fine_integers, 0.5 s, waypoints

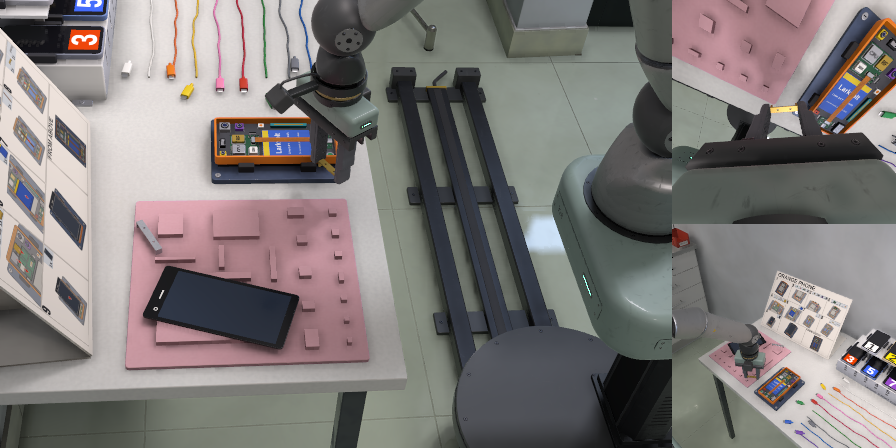R 489 -20 61, 0 0 -100, 55 -83 0, 39. Camera 645 898 918, -13 -68 -72, -99 10 8
48868,-2031,6059,-30047,-9102,46,3891

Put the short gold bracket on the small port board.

48772,-7692,5771,-31256,-3362,0,3733
